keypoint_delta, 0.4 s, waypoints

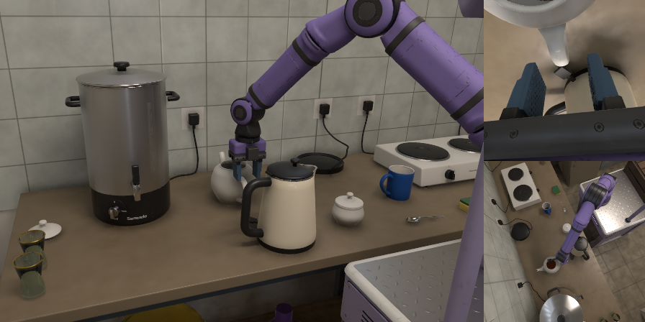R 24 484 1167, 1 100 0, 94 -1 35, 48. Camera 611, 1 36 93, 100 -2 0

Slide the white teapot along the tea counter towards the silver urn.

R492557503501500500500500501
